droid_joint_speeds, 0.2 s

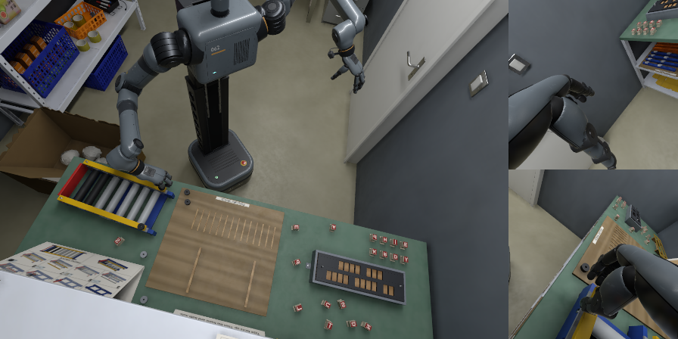R joints -31 34 30 118 77 -81 -58, 323 -456 107, 0 0 -100, 71 71 0, 32, tips 18 23 124, 26 71 125, 6 72 124, -13 41 66. L joints 88 138 -97 128 -100 50 -140, 398 444 324, 0 0 -100, -90 -43 0, 96, tips 17 13 122, 29 -106 123, 6 -107 125, -18 -107 121. Torso joints 799. Base. Camera 856 -434 1178, -32 30 -90, 54 84 9

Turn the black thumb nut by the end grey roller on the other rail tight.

[0.18, 0.12, 0.00, -0.26, 0.05, -0.03, -0.05, 0.67, -0.004, -0.006, 0.000, 0.000, 0.000, 0.000, 0.000, 0.000, 0.000, 0.000, 0.000, 0.000, 0.00, -0.04, 0.00, -0.01, -0.02, 0.01, 0.04, 0.00, 0.000, 0.000, 0.000, 0.000, 0.000, 0.000, 0.000, 0.000, 0.000, 0.000, 0.000, 0.000, 0.000, 0.000, 0.000, 0.01]
